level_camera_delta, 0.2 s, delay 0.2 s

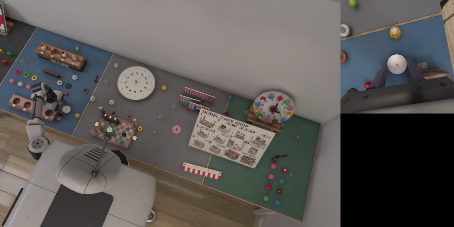R -562 1624 635, 32 94 -11, -34 0 -94, 48. Base. Camera 1643, 3 94 35, 100 -3 0

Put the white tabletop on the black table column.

R508446496500502500490 B500500500
